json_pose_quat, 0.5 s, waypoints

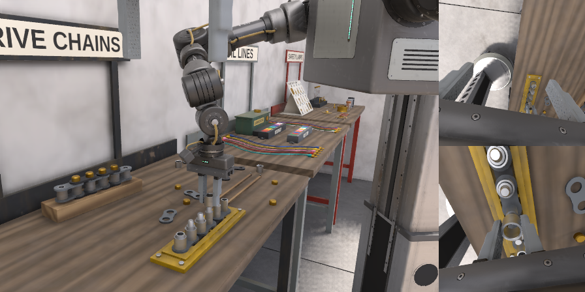R 397 -41 90, 0 0 -100, 83 -55 0, 27. L 481 380 448, -1 0 -100, 77 -64 0, 110. Base. Camera 470 760 440, -11 -96 -25, -99 11 3
{"right": {"position": [0.397, -0.041, 0.090], "rotation": [0.001, 0.881, 0.473, -0.001], "gripper": 0.027}, "left": {"position": [0.481, 0.380, 0.448], "rotation": [0.001, 0.906, 0.422, -0.003], "gripper": 0.110}, "base": [0.000, 0.000, 0.000]}

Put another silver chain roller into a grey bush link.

{"right": {"position": [0.398, -0.041, 0.077], "rotation": [-0.001, 0.877, 0.480, -0.002], "gripper": 0.000}, "left": {"rotation": [0.002, 0.909, 0.417, 0.001]}, "base": [0.001, 0.000, 0.001]}
